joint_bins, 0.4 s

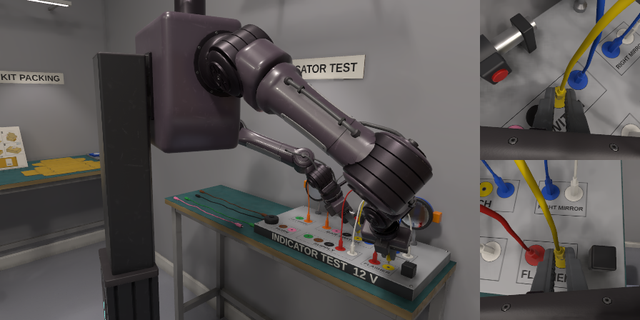R joints 32 54 -64 94 -22 -24 69, 546 -204 879, 55 27 -79, 43 -90 -1, 12. L joints 48 19 -77 69 -25 -31 73, 611 -20 879, 52 -33 -79, -51 -86 2, 12. Torso joints 865. Base. Camera -207 -771 1316, 45 87 -21, 89 -45 1

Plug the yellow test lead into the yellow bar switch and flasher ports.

126 126 127 121 132 136 124 0 126 124 125 122 134 128 125 0 128 128 128 128
